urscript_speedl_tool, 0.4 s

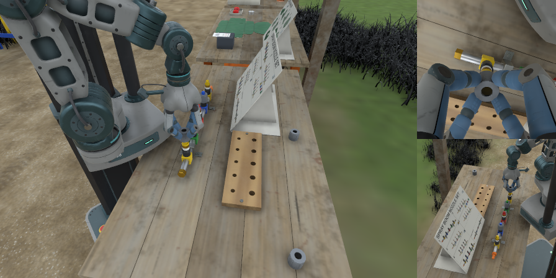R -80 440 558, 0 100 0, 60 0 80, 27, tips 0 -23 156, 24 0 157, 0 23 156, -23 0 157. Base. Camera 588, -1 65 76, 100 2 0

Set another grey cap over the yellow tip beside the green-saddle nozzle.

speedl(in_tool([-0.001, -0.001, 0.062, 0.00, 0.00, 0.00]), a=5)
rq_move(235)
set_thumb([0.000, 0.000, 0.000])
set_index([0.000, 0.000, 0.000])
set_middle([0.000, 0.000, 0.000])
set_ring([0.000, 0.000, 0.000])
set_base([0.000, 0.000, 0.000])
